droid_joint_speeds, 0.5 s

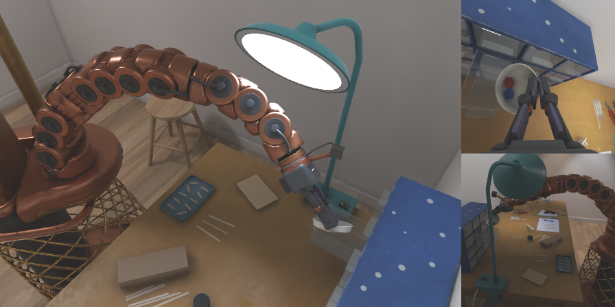R joints 21 17 4 12 -51 14 -157, 718 -490 309, 38 -71 -59, -55 -69 48, 4. Torso joints 538. Camera 462 -867 928, 10 70 -71, 99 -17 -3

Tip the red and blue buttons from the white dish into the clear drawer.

[0.36, -0.01, -0.39, 0.09, -0.56, -0.06, 0.59, 1.00, 0.000]
